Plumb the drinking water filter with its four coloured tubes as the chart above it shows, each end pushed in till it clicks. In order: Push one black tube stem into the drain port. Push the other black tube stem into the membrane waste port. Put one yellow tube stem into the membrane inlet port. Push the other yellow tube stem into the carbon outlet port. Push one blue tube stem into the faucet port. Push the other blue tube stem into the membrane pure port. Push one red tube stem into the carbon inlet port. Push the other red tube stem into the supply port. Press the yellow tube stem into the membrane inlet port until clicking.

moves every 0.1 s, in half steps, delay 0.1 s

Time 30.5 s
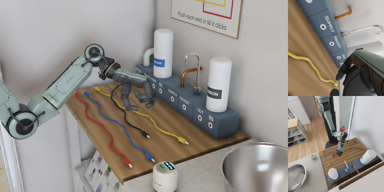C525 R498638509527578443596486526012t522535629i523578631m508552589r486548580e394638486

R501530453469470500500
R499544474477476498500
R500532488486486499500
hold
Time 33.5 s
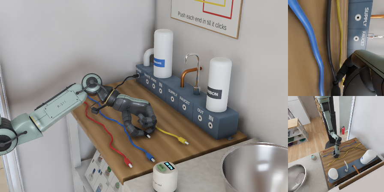C525 R502654495542562434584501554001t522542628i525570630m508552586r486548577e383643474

Ri501483491m500500496r500500497
R496520501497498505500t503516492i497485491m500500496r500501497
Rm500500496r500501497
Ri503483490m500500496r500501497
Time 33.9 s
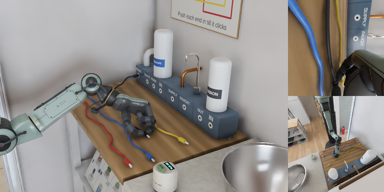C525 R501655495542562434584501554000t521542628i524570630m508553581r486549573e383643474

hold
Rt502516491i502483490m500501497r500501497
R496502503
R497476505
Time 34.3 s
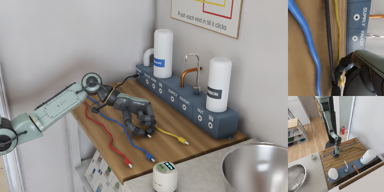C525 R502654495543562434584500554000t521542628i528569631m508553578r486550570e383643474

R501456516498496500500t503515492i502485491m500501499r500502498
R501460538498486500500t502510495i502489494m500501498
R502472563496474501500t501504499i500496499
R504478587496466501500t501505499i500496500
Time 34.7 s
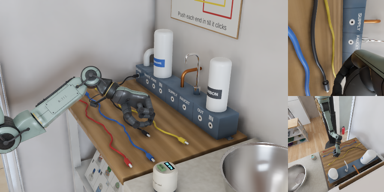C525 R502647501547561436579502561000t522548625i526562627m508554575r486552567e386642477

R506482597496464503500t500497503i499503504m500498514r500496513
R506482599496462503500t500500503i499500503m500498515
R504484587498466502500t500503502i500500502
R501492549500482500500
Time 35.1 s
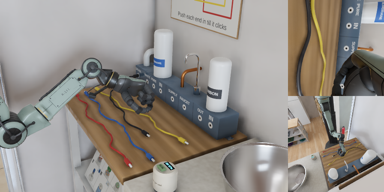C525 R503642523562560449560506580000t522546629i525563631m508552588r486548578e390640482

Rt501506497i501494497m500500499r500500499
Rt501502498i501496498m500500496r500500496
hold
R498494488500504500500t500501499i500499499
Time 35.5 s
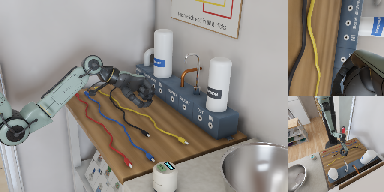C525 R503642526564560452556506582000t522548629i525563631m508552587r486548578e390640482

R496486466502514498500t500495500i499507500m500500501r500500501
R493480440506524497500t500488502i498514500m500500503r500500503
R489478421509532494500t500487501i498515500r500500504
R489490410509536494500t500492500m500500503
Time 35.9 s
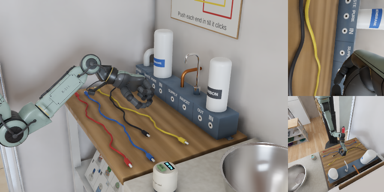C525 R502639519560560447564503577000t522543629i525569631m508552587r486548577e389640481

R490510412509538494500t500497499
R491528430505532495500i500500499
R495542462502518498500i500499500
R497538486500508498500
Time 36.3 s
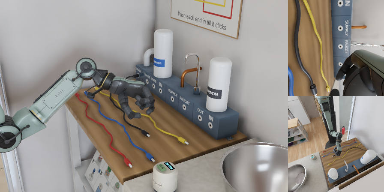C525 R500640501548562437582496558012t522535629i523579630m508552590r486548580e385642476

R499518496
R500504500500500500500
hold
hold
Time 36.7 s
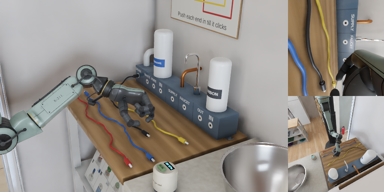C525 R499645499546562436583495555012t522534629i523578631m508552590r486548580e383643475

R507518493500496500500
R512534486500492500500
R508534488
R505528495
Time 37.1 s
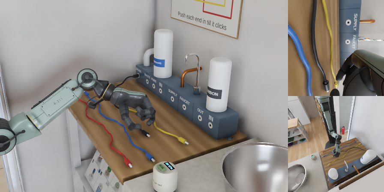C525 R501649497548562437582495557012t522534629i523578631m508552590r486548580e381643473

R502526498500498500500
R500524500
R500514500
hold
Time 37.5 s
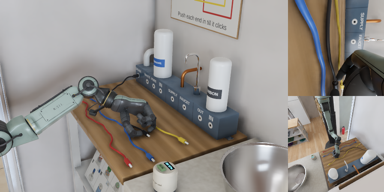C525 R501655497549561438581495558012t521534628i523578631m508552590r486548580e380644472

Rt502500500
hold
Rt502501501i500498500
Rt502505501i501495500
hold
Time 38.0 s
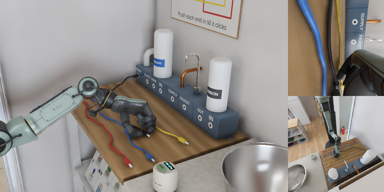C525 R501655497549562438581495558011t521535628i523577631m508552590r486548580e379644472

Ri501495500
Rt501502500i500495500
Ri500494500
Rt501502500i501494500
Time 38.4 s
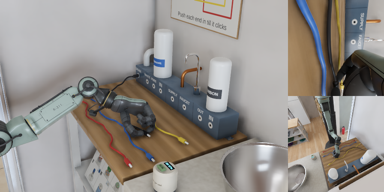C525 R501655497549562438581495558004t521539629i524573631m508552590r486548580e380644472

Rt501503500i501494500
Rt501499499i501498499
Rt501506497i501493496m500500498r500500498
Rt502512493i503487492m500499496r500500496
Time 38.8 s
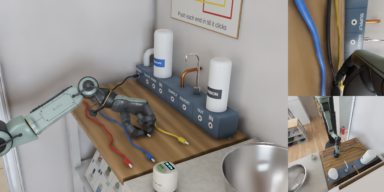C525 R502654497549562438581494558003t522539629i524571632m508552590r486548580e380644472

Rt502517491i503483490
Rt502515492m500500496r500500496
Rt502516493i501483491m500500496r500500497
Rm500500496r500500497
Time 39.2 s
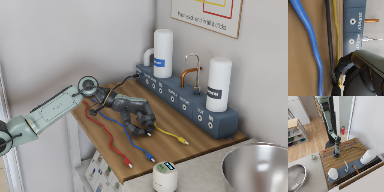C525 R502653496549562438581493558000t521542627i531569630m508552585r486548575e380644472

Rm500500496r500501497
Rt503517491i504483490m500500496r500501497
hold
R500504500m500501497r500501497
